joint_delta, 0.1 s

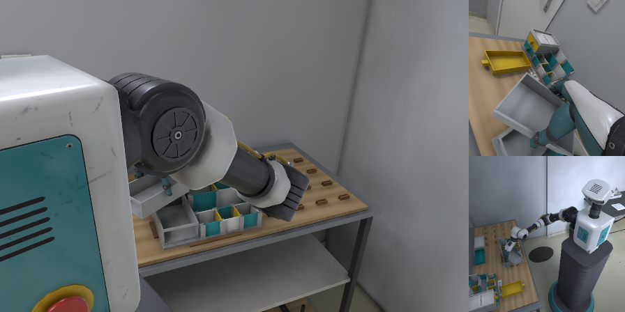R joints -3 53 107 51 -60 3, 443 -428 174, 0 0 -100, 98 20 0, 96, tips 15 -11 123, 21 106 123, 4 105 125, -13 104 122, -28 101 104. Torso joints 438. Base. Camera -317 -3 692, 65 -62 -44, -68 -73 3

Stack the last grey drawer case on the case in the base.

R513538465624510358490t498522503i499488503m500490501r500493502 B500500500
